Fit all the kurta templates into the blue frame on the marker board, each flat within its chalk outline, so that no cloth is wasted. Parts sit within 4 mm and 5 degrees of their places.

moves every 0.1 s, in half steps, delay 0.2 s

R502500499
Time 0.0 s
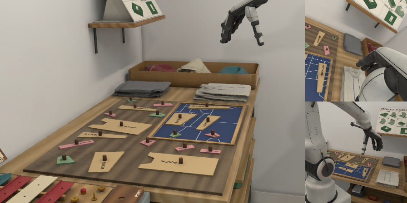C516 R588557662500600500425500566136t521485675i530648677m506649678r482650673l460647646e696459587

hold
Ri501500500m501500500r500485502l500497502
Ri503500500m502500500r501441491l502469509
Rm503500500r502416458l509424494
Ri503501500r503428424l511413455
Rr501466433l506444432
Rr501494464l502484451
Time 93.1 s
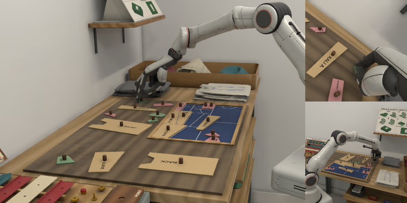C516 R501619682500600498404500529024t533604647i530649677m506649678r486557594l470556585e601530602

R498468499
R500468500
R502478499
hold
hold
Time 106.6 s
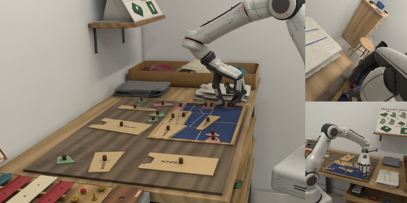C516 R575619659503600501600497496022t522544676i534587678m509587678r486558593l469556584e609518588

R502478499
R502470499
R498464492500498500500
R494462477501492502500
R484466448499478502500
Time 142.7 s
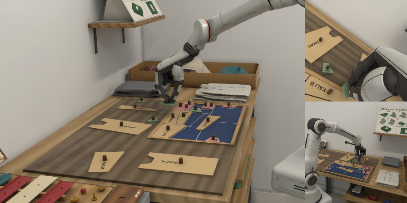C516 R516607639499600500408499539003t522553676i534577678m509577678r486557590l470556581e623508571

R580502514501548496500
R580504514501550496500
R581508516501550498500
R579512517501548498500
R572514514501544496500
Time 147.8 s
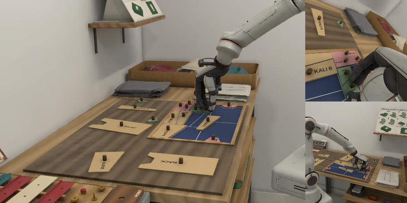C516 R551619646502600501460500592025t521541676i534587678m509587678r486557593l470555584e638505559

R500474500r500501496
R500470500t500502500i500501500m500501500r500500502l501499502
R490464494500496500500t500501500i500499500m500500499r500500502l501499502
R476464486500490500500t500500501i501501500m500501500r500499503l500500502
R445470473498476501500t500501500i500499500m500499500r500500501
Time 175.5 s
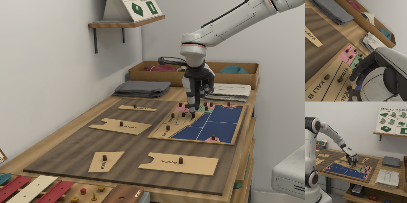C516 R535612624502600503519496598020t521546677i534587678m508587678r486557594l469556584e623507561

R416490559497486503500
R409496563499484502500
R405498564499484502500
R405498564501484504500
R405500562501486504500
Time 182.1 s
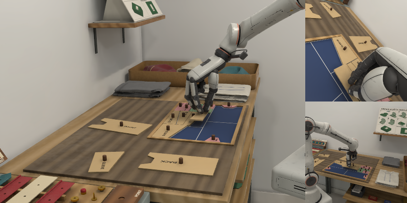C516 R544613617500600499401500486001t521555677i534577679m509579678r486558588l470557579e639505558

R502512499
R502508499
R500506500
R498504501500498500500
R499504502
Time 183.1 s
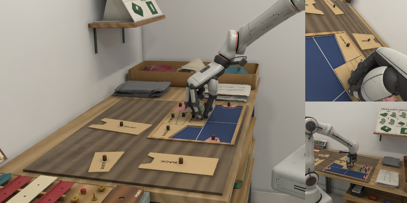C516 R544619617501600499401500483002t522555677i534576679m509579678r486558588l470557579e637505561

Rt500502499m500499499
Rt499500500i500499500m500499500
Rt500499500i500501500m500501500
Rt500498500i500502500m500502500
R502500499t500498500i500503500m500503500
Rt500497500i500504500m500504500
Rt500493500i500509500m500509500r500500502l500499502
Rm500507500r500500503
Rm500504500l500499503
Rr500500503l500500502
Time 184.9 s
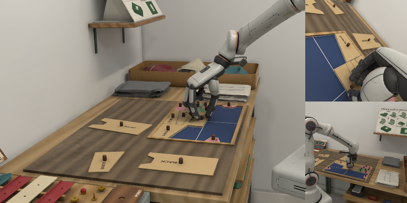C516 R544619617501600499401500483020t521546676i534587678m509587678r486557593l470556585e637505561

R502478499
R502472499
R494468493500502500500
R485464483500508500500
R471468466500516500500
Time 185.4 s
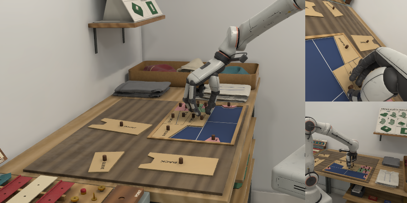C516 R544614617500600499401500483020t521546676i534587678m509587678r486557593l470556585e638505559

R453480446502526501500
R444490436502530501500
R446494438501530502500
R451498447501526502500
R453500448501526502500
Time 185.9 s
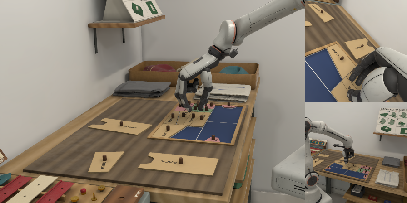C516 R534608607501600500400501501020t521546676i534587678m509587678r486557593l470556585e644505554

R456498450501524502500
R456498451501522502500
R459498453499522502500
R456498451499524502500
R456498451499524502500
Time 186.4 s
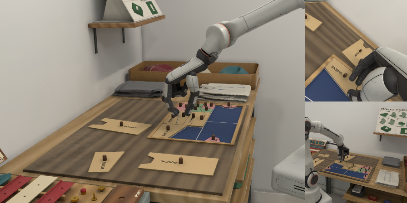C516 R522608593501600501403501524020t521546676i534587678m509587678r486557593l470556585e644505554

R454498450501526502500
R454498450501526502500
R447498441501528502500
R436500430498534501500
R427500420498540501500
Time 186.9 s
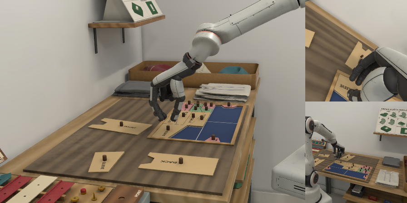C516 R509608579500600500411500546020t521546676i534587678m509587678r486557593l470556585e637505556

R422498415500542500500
R422498417501542502500
R421500413501542502500
R427502418498540501500
R427506420498538501500
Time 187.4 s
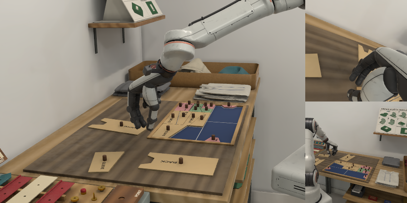C516 R490608558500600500434500575020t521546676i534587678m509587678r486557593l470556585e613510551

R431510427498536501500
R440512435500532500500
R446514444500528500500
R456514451498524501500
R467514461498518501500
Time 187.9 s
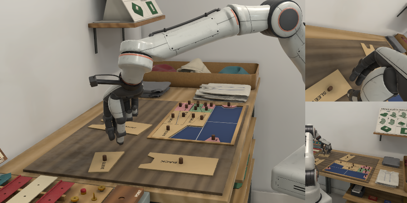C516 R471610537500600501464499593020t521546676i534587678m509587678r486557593l470556585e585527538

R480508480498510501500
R492502494
R500498500
hold
hold
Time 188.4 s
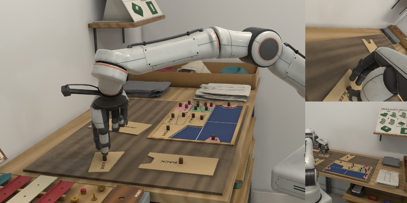C516 R463613528500600501479499598020t521546676i534587678m509587678r486557593l470556585e573543531

R502504501
R502512501
R502520501
R502524499
R502520499
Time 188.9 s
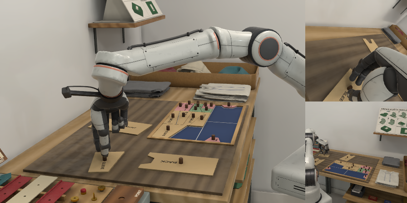C516 R463615528500600500478500598020t521546676i534587678m509587678r486557593l470556585e573543532

R504512501
R502504501
hold
hold
hold
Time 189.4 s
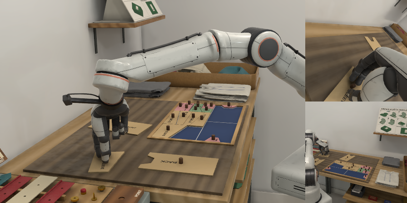C516 R463619528500600500478500598020t521546676i534587678m509587678r486557593l470556585e572543531

Rt500504500i500496500m500494499
Rm500494499
Rt500504500i500496500m500495500
Rt500504500i500496500m500496500
Ri500496500m500496500
Rt500504500i500496500m500495500
Rt500504500i500496500m500495500
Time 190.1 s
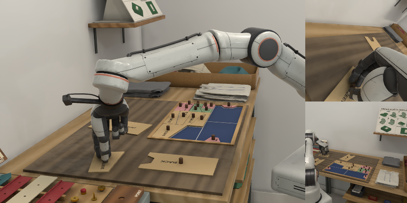C516 R463619528500600500478500598010t521551676i534582678m509581678r486557593l470556585e572544531

Rt500499500i500496500m500501500
Ri500495500
Rt500502499i499500500m500498499
Rt500506499i499500499m500496499r500500498l500500498
Rr500500496l500500496
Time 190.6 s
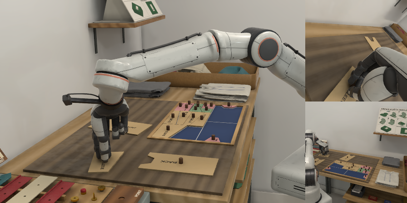C516 R463619528500600500478500598004t522552677i534577678m509578678r486557593l470556585e572544531

R502488501t500504499i500499499
R504470501r500500496l501501497
R507454502500496500500r499501497l500501497
R510448508500490500500
R519456516500480500500
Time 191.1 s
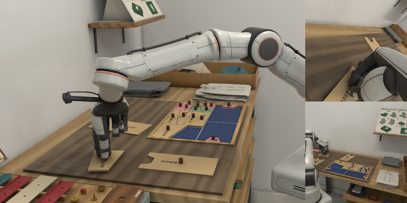C516 R463617528500600500478500598002t522554677i534577677m509577678r486557589l470556581e573543532

R529474523500466500500
R537484530500458500500
R542492534500452500500
R544496534499450502500
R546498535499448502500
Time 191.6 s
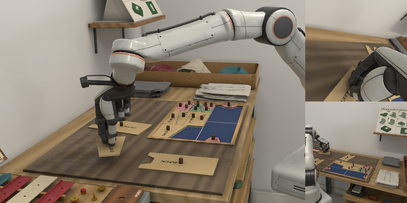C516 R468608533501600500456500590002t522553676i534577677m509577678r486558587l469557579e585528537

R546496535501448502500
R545498536500450500500
R545498536500448500500
R545498536500448500500
R542496534498450501500
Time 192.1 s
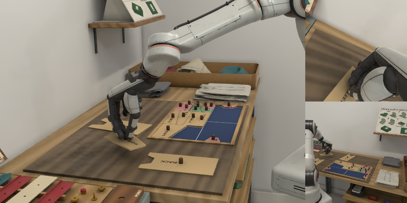C516 R479608542500600500419500558002t522553676i534577677m509577678r486558587l469557579e606513548

R539498531498456501500
R535498530500460500500
R532498527500462500500
R530496527498464501500
R529496525498466499500
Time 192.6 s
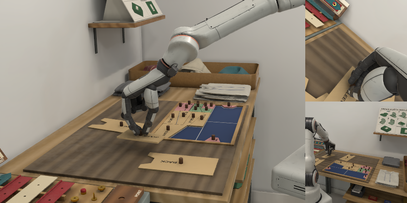C516 R490608551500600501402500517002t522553676i534577677m509577678r485558587l469557579e621508555

R529498525499466498500
R529498523500464500500
R531500525498464501500
R534500528498460499500
R537498530499456498500
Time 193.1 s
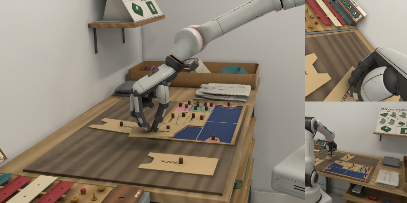C516 R497608558500600501401500484002t522553676i534577677m509577678r485558587l469557579e626506557

R537498532499454498500
R542498533499450498500
R542498534498448499500
R545498536499448498500
R543500536499450496500
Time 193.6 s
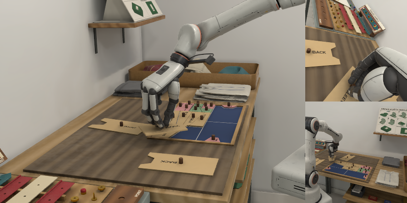C516 R507608566499600501416500446002t522553676i534577677m509577678r485558587l469557579e626507560

R545500536499448496500
R545502538499446496500
R545506536501448496500
R542510534500450494500
R542514534500450494500t499504499i500499500m499497499r500500499
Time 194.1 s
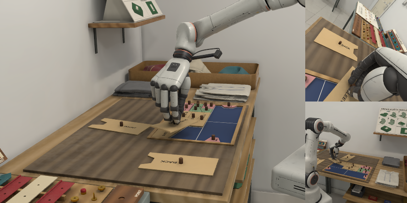C516 R518607575497600500451499413002t522553676i534577677m509577678r485558587l469557579e620508566

R537514530500456494500
R526510520501472496500
R516506512501484496500
hold
hold
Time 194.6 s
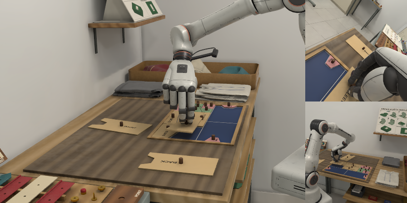C516 R527611583498600500489499401002t521554676i534577678m509576678r486558587l469557578e613511571

hold
R502508499497500497500
R502518501495500497500
R502522501495500497500
R502518501
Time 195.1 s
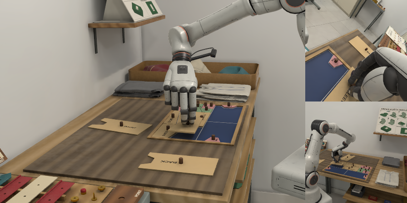C516 R528612583500600499492499400002t521554676i534577678m509576678r486558587l469557578e611512572

R502514499
R502512499
R502510499
R502506501
R502504501
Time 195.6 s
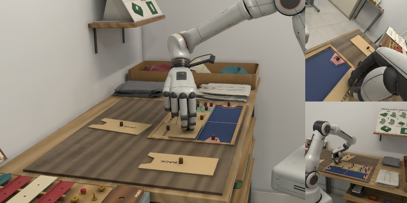C516 R528617583502600497492497400002t521554676i534577678m509576678r486558587l469557578e608514574

R502502499
R502502499
R502502499
hold
hold
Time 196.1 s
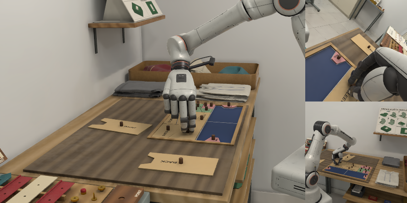C516 R528619583502600497492497400002t521554676i534577678m509576678r486558587l469557578e607514574

R502498501
R502496499500498500500
R502496499
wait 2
R502502501
hold
